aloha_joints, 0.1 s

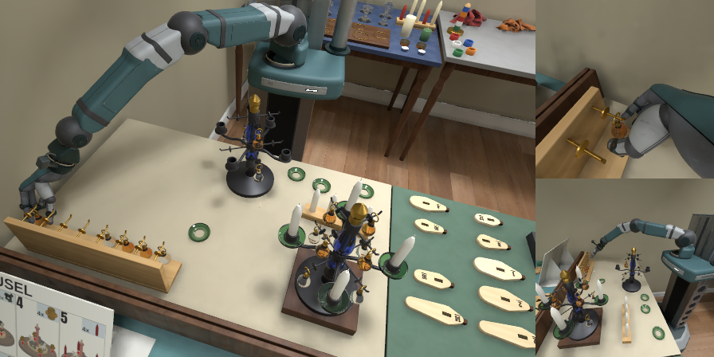R joints 41 75 48 17 67, 689 -506 68, 62 19 -76, -2 -97 -26, 23, tips 15 20 124, 15 73 126, 7 43 74. Torso joints 651. Base. Camera 1090 70 785, -68 -5 -73, -16 98 8
[0.723, 1.303, 0.844, 0.289, 1.169, 0.24, 0.015, 0.020, 0.124, 0.015, 0.073, 0.126, 0.007, 0.043, 0.074, 0.651, 0.000, 0.000, 0.000]

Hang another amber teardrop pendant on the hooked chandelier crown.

[0.723, 1.305, 0.842, 0.290, 1.169, 0.17, 0.015, 0.024, 0.124, 0.015, 0.068, 0.126, 0.007, 0.043, 0.074, 0.651, 0.000, 0.000, 0.000]
